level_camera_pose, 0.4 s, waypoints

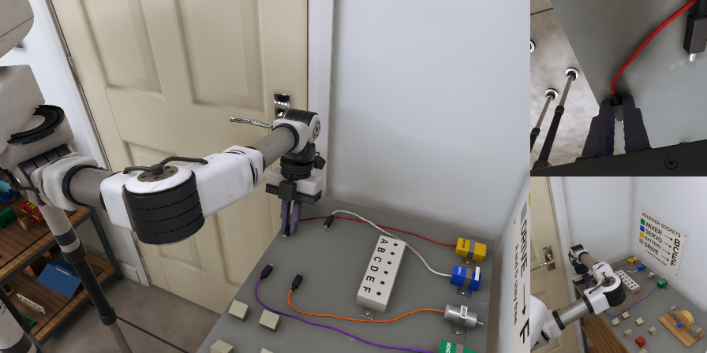R 17 594 632, -14 95 -28, 88 -1 -47, 11. Base. Camera 608, -4 59 81, 100 6 0
R504648408486595472588499453011 B500500500

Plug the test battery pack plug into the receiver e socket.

R504646404492597475585493448000 B501500500
